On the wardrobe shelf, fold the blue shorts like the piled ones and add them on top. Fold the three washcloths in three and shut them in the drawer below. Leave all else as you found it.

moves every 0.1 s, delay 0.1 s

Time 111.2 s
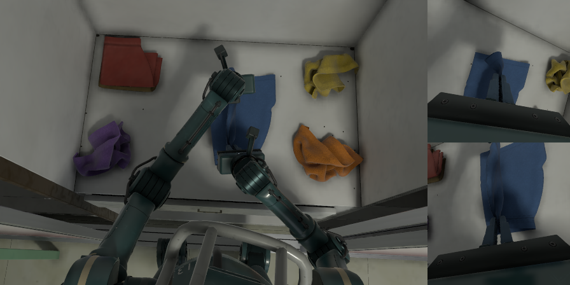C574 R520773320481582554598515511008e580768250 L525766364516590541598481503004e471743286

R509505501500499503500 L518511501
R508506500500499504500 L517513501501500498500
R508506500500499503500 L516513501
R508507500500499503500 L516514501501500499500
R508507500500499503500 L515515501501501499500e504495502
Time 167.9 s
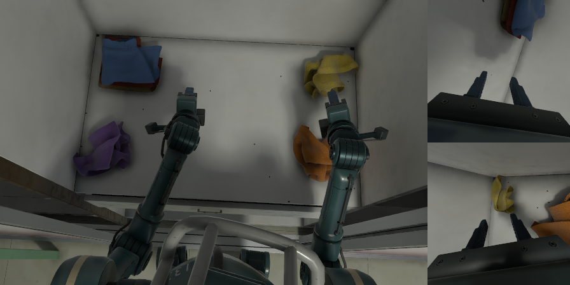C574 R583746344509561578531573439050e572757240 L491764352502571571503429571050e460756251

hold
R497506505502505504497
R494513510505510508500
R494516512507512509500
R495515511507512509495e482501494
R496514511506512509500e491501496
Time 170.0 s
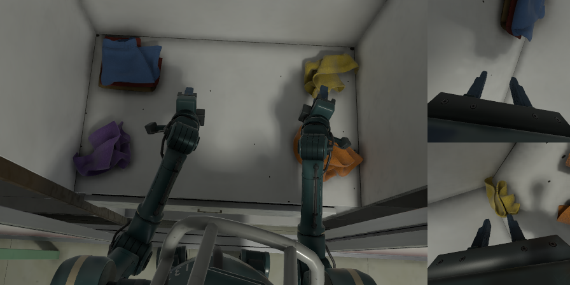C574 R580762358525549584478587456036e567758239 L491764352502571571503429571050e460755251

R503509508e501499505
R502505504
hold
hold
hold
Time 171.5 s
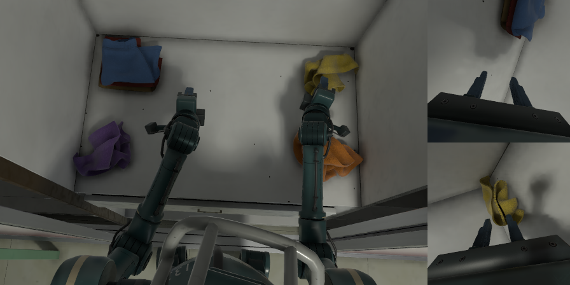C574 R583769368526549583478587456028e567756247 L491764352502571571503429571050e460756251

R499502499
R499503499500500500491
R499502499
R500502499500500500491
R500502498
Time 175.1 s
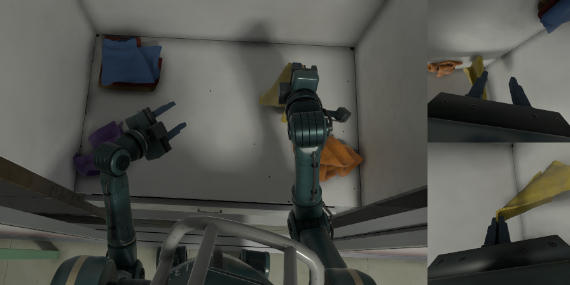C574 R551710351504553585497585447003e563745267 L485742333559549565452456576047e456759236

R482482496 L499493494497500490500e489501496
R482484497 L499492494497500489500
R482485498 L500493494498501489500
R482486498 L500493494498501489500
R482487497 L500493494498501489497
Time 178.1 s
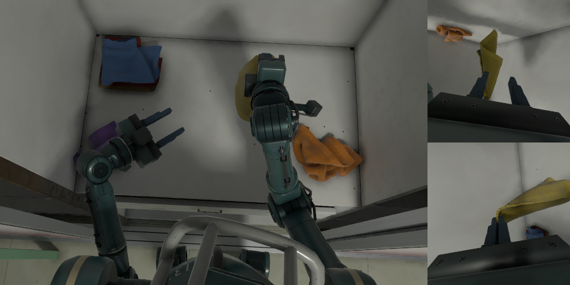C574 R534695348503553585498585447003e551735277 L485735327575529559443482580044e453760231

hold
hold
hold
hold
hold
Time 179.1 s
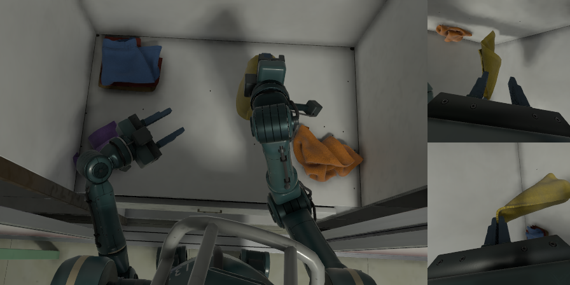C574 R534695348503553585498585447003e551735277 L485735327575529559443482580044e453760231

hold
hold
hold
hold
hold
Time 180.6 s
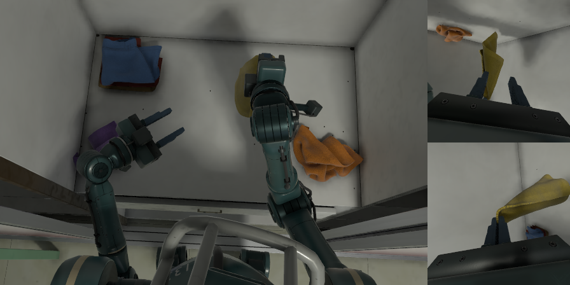C574 R534695348503553585498585447003e551735277 L485735327575529559443482580044e453760231

hold
hold
hold
hold
hold
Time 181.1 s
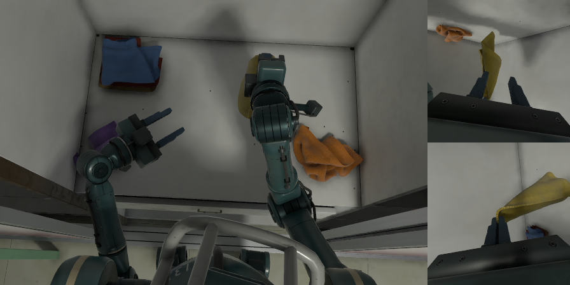C574 R534695348503553585498585447003e551735277 L485735327575529559443482580044e453760231

hold
hold
hold
hold
hold
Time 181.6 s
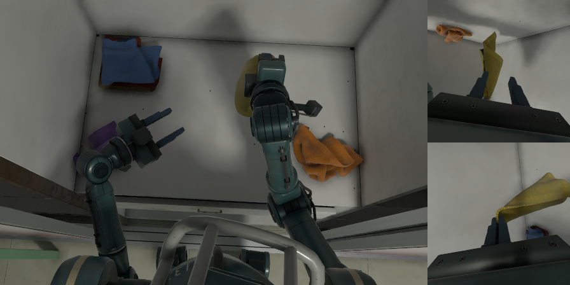C574 R534695348503553585498585447003e551735277 L485735327575529559443482580044e453760231

hold
hold
hold
hold
hold
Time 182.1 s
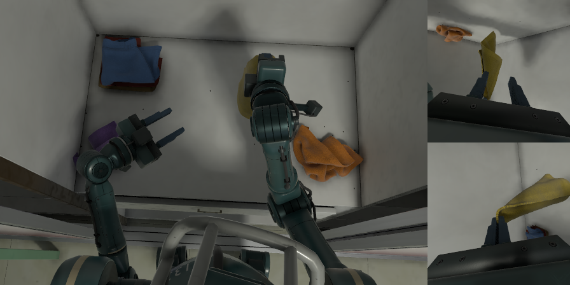C574 R534695348503553585498585447003e551735277 L485735327575529559443482580044e453760231

hold
hold
hold
hold
hold
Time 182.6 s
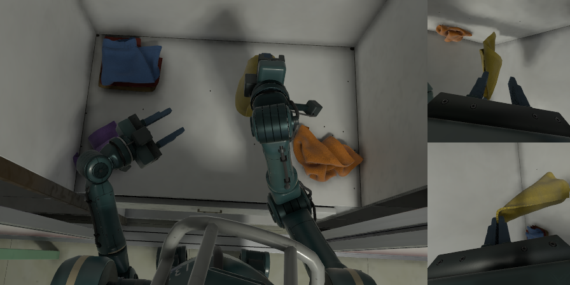C574 R534695348503553585498585447003e551735277 L485735327575529559443482580044e453760231

hold
hold
hold
hold
hold
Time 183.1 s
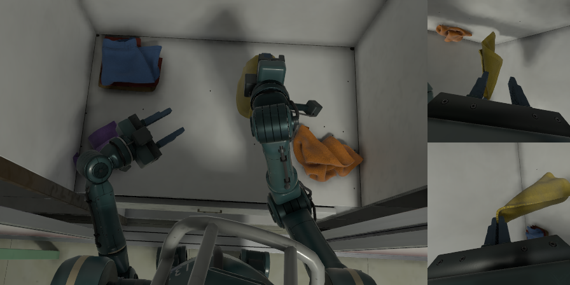C574 R534695348503553585498585447003e551735277 L485735327575529559443482580044e453760231

hold
hold
hold
hold
hold
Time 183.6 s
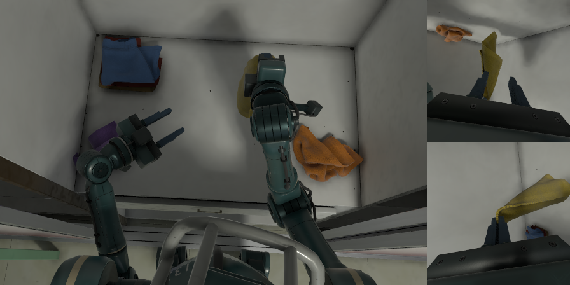C574 R534695348503553585498585447003e551735277 L485735327575529559443482580044e453760231

hold
hold
hold
hold
hold
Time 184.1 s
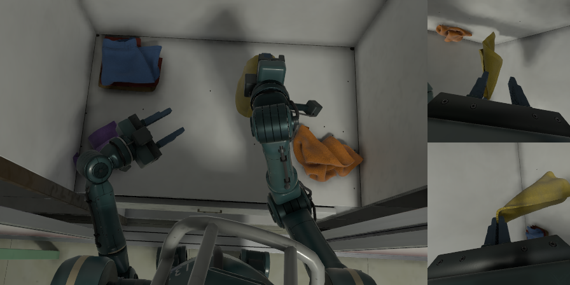C574 R534695348503553585498585447003e551735277 L485735327575529559443482580044e453760231

R499500500501494500500 L501502500500501499500
R498500499501488500500 L502504500500502499500
R498501498501485501500 L502506500
R498501498501485501500e509505497 L502506500500502500500
R498500499501486501500 L502506499500503499500
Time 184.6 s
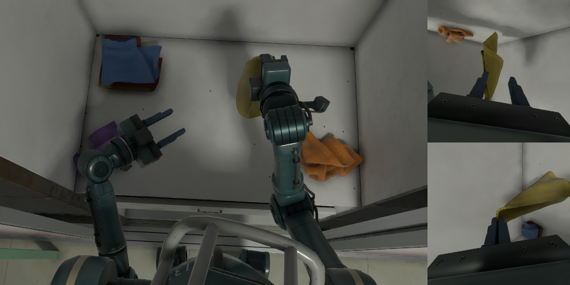C574 R533695347489552585506585448003e552736275 L486737327577528558445483581044e453760231

R498500499501486501500 L502505500500503499500
R498500499501485501500 L502505500499502500500
R498500498502485500500 L502505500499502500500
R498500498502485500500 L502506500500502500500
R498500499501485501500 L502506500500503499500
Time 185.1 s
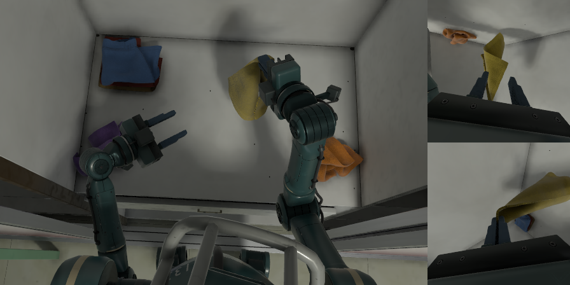C574 R532695346467549580518587454003e556738275 L487740327580528554448484584044e452760231

R499500499501485501500 L502506499
R499500499501485501500 L502505500499502499500
R498500498501486501500 L502505499499503500500
R498500498502486501500 L502505500500503500500
R499500498502485501500e511499503 L502506500500502499500
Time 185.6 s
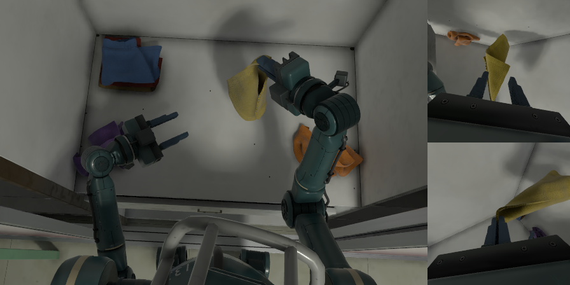C574 R531695345446547570528588462003e559738275 L488742327582527550452485587044e452760232

R499500498501485501500e517498504 L503506500500502499500
R499500499501486501500e522497504 L503506500499502500500
R499501499501486501500e524496503 L502505500499503500500
R499501498500486502500e523496503 L502505499500503499500
R499501497500486502500 L502505499500502499500
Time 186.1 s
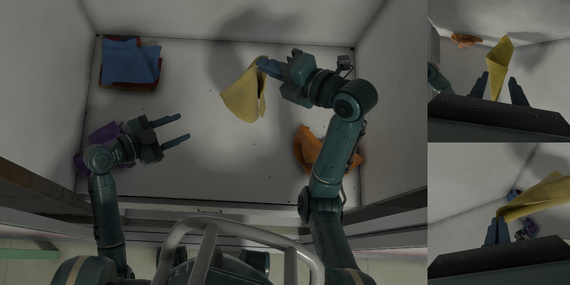C574 R530695344429545554536589472003e568737277 L489745327585527546456486589044e451760232

R499501497501485501500e515495503 L502506500499502499500
R498501498501485501500e518494503 L502505500
R499502499501486502500 L502505500500503500500
R499502498501486502500e513494504 L502506500500503500500
R499502498501486501500e516492504 L501506500500502499500
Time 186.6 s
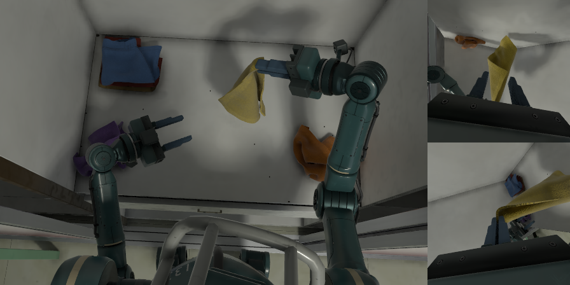C574 R530696343416542534539591483003e576734279 L490748327587526542460487591044e451760233

R500503499501486501500 L502505500500502499500
R500502499501486502500e510490505 L502505500500502499500
R499503499501487502500e512489505 L502505500499502500500
R500504500501492501500
R500505500500497500500 L501501500500501500500
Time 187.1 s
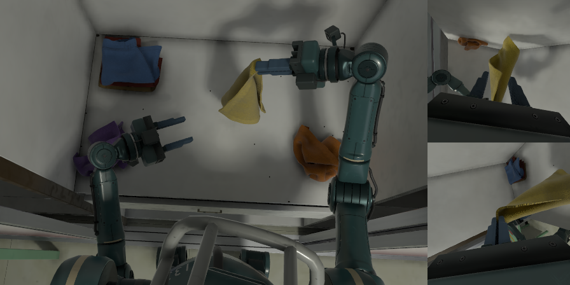C574 R529698343409540513540592494003e583729281 L491751327589525539463488592044e450760234

R500507500
R500508500
R500509500
R500510499
R500511499
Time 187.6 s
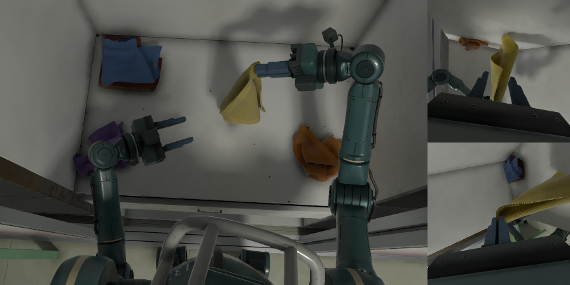C574 R529702343409540512540591494003e583730280 L491751327589525538463488592044e450759234

R500511500
hold
R500502500
hold
hold
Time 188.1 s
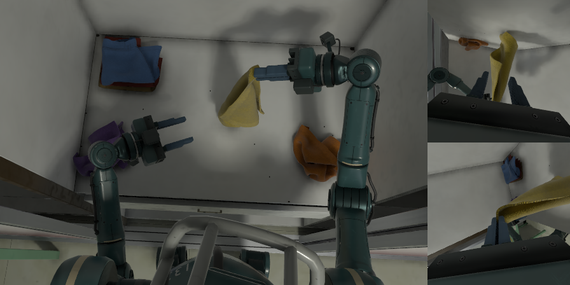C574 R529705343409541512540591494003e583732279 L491751327589525538463488592044e450759234

hold
hold
hold
hold
hold
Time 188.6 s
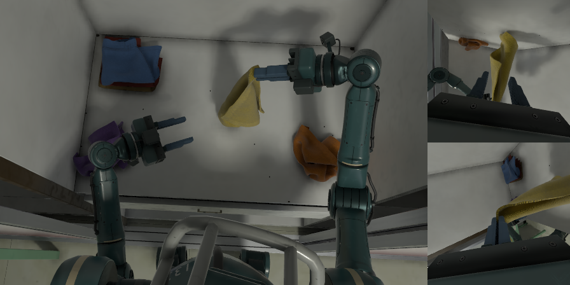C574 R529705343409541512540591494003e583732278 L491751327589525538463488592044e450759234

hold
hold
hold
hold
hold
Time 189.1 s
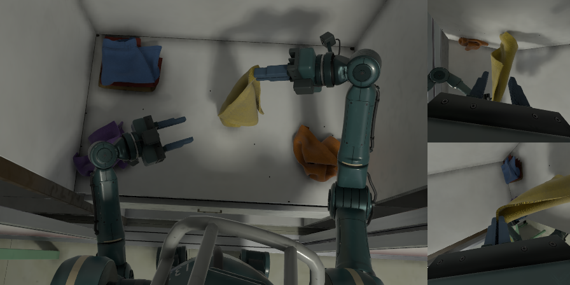C574 R529705343409541512540591494003e583732279 L491751327589525538463488592044e450759234

hold
hold
hold
hold
hold
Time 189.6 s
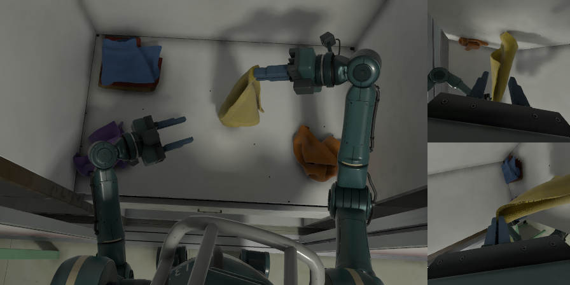C574 R529705343409541512540591494003e583732279 L491751327589525538463488592044e450759234

hold
L508502504499504498500
L517504508498508497496
L521504510498509496500
L520504510498509496495
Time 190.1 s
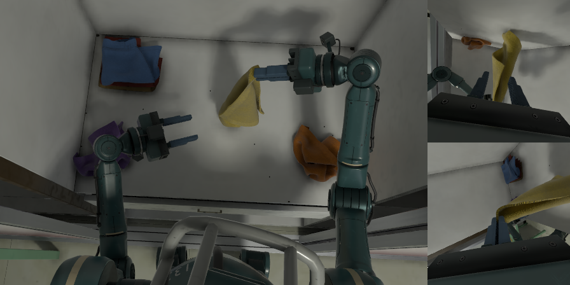C574 R529705343409541512540591494003e583732278 L496752329592523531470491595040e451759238

L519503508497509496500
L518503507497509496500
L517503506497509496500
L516503505498509496500
L515503504499506498500
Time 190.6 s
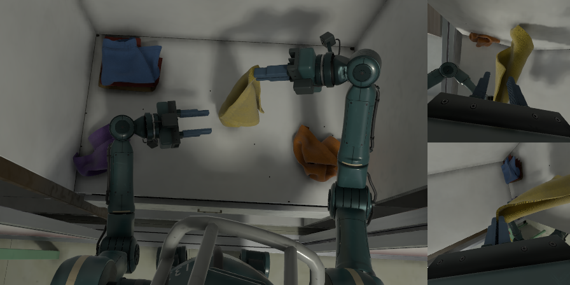C574 R529705343409541512540591494003e583732279 L506754333598517514486497599038e453756250

L514503503500502499497
L514503501500500500497
L514502501
L514502502
L513502502
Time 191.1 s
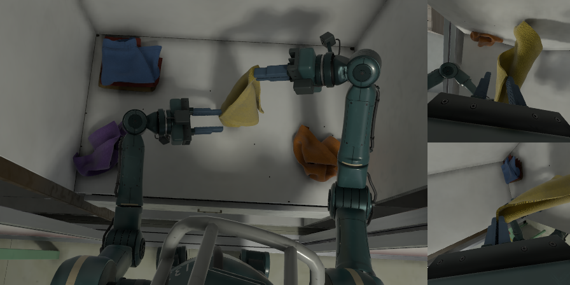C574 R529705343409541512540591494003e583732279 L513755335598515511489498599035e456755253

L512502501
L510501500
L506501500
hold
L500500500
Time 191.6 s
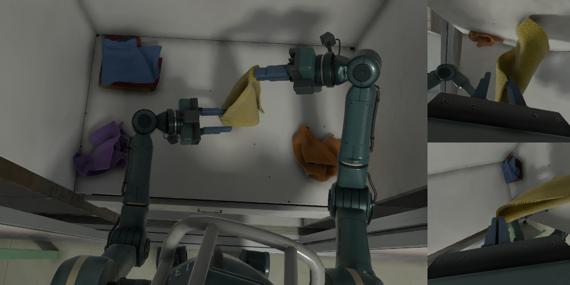C574 R529705343409541512540591494003e583732279 L518756335598515511489498599035e459754254

hold
L500500500500500500492
hold
L500500501500500500483
L500500502
L500500502500500500491
L500500502
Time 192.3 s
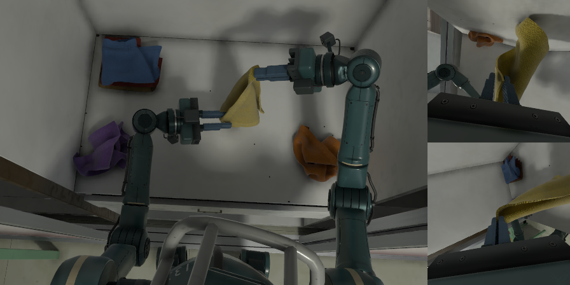C574 R529705343409541512540591494003e583732279 L518756335598515511489498599018e459754254

L500500502500500500495
L500500502
L500500502
hold
hold
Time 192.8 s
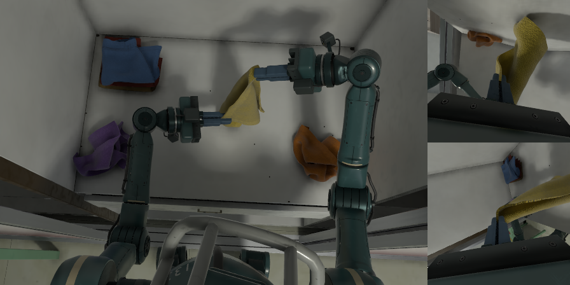C574 R529705343409541512540591494003e583732279 L518756336598515511489498599003e459754255

L499500500500500500490
hold
L500500500
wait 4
L501500499
hold
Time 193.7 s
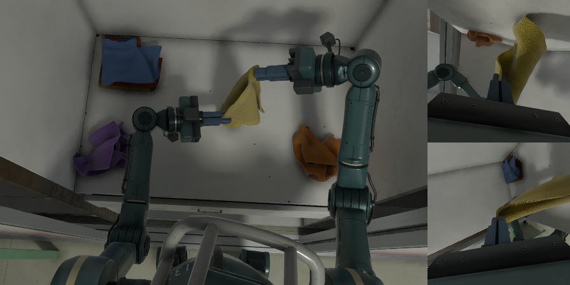C574 R529705343409541512540591494003e583732279 L518756337598515511489498599003e459754255

hold
hold
R502500503499504500500 L494493503503500504500
R503500505497508500500 L489485507507500507500
R504500507497510500500 L486481509509501509500
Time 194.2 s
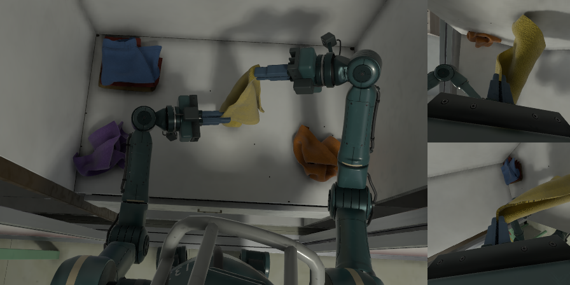C574 R530705344410541515540591492003e584732278 L517754337598518512489495599003e459754256

R504500507497511499500 L487481509509501509500
R505500508496511499500 L487482509509501509500
R504500507496510500500 L487483510509501509500
R504500508496510500500 L487484510509500509500
R504501509496511499500 L488484511509500509500
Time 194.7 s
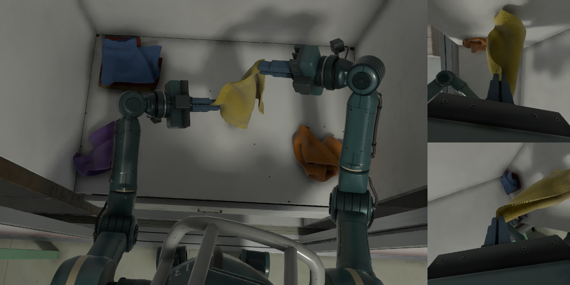C574 R532705347414542529537590478003e584734277 L510745342594532514493477597003e452751262

R504500509496511499500 L489484511509501509500
R503500509496511500500 L489485511509501509500
R503501509496511500500 L489486512509501509500
R503501509496511500500 L489486512509501509500
R504500509496511500500 L490487512508500509500
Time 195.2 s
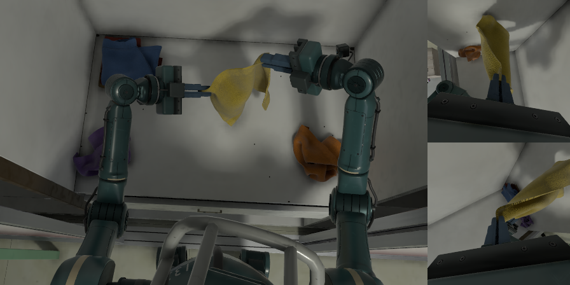C574 R534705352421546542532588465003e584734276 L504736348587545520499461592003e447747269

R504500510496510500500 L490488512508500508500
R503500510496509500500 L491488513508498507500
R503501510497509500500 L491489513508496507500
R504502510497509500500 L492489513507495507500
R504503511497508501500 L491489514507495506500
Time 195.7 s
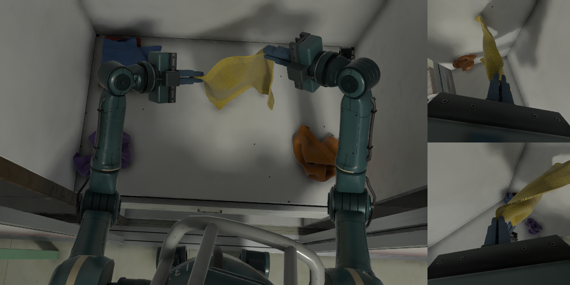C574 R536705357429548552525585454003e584733277 L499730354579553530502449586003e444742275

R503505512497508501500 L491489515507495506500
R503506512497509501500 L492490516507495506500
R504506512497509501500 L493490516507495506500
R504507512497508501500 L492491516507494506500
R503508513497508501500 L492491517507494506500
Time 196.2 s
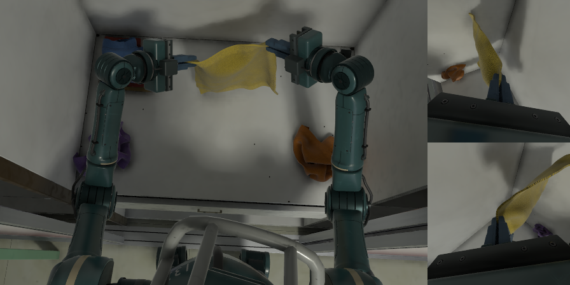C574 R537708364437550559515583446003e582733278 L495725362570557543501439579003e442738279

R503509513496509501500 L493491517507495506500
R503510514497509501500 L493491518507495507500
R503510514497508500500 L493492518507495507500
R503511514497508500500 L494493518507495506500
R503511514497509501500 L494493519507494506500
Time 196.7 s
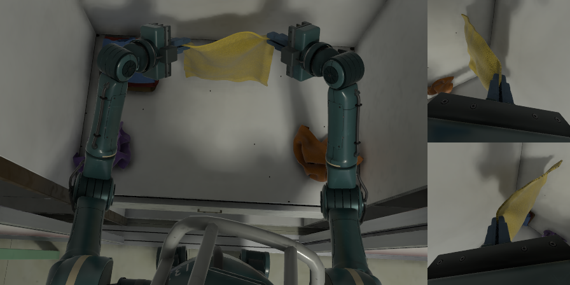C574 R539713371445553565506579440003e579733278 L491720371558559556502430571003e441734283

R503511514497509501500 L494494519507494506500
R503511514497508501500 L495494518507495506500
R502507509 L497496512505497504500
R501502503499502500500
hold
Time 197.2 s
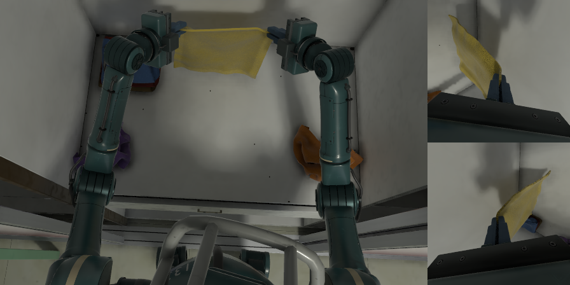C574 R540718377452555568497577436003e577733280 L489718380548557567503423564003e442731286

hold
hold
hold
hold
hold
